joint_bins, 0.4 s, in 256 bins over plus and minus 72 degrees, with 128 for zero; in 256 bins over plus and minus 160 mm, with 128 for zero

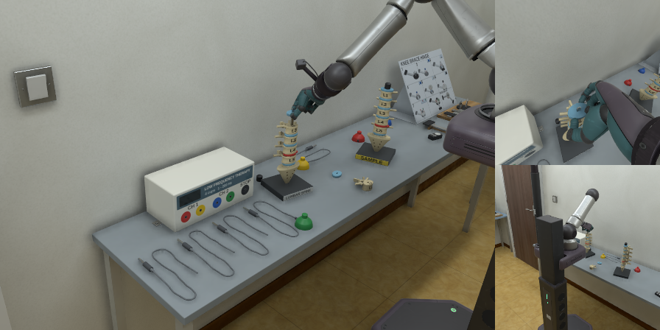R joints -5 54 43 99 75 -61 -12, 591 259 268, 40 33 -85, 63 -78 0, 21, tips 17 22 107, 17 71 107, 6 44 67, -10 41 60, -21 40 55. Torso joints 794. Base. Camera -308 1357 817, 62 -63 -46, -70 -72 4

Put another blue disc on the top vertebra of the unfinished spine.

126 133 125 127 123 128 133 46 128 128 128 128 128 128 128 128 128 128 128 128 128 128 128 128 128 128 128
